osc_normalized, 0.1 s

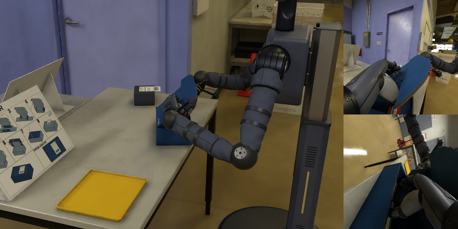R 457 45 835, 49 30 -82, -31 94 16, 78, tips 31 -2 124, 21 91 125, 4 91 125, -13 92 122, -28 92 108. L 431 111 922, -18 -84 -51, -71 47 -53, 56, tips 15 -11 124, 21 -82 125, 4 -83 125, -12 -82 122, -27 -79 110. Base. Camera -48 1661 1572, 29 -87 -39, -95 -32 1

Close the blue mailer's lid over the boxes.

[-0.054, -0.028, 0.080, 0.000, 0.000, 0.000, -0.67, -0.075, 0.031, 0.015, 0.000, 0.000, 0.000, 0.000, 0.000, 0.000, 0.000, 0.000, 0.000, 0.000, 0.000, 0.000, 0.000, 0.000, 0.000, 0.000, 0.000, 0.000, -0.41, 0.000, 0.031, 0.000, 0.000, -0.025, 0.000, 0.000, -0.024, 0.003, 0.000, -0.026, 0.000, 0.000, -0.039, 0.000, 0.000, 0.000, 0.000]
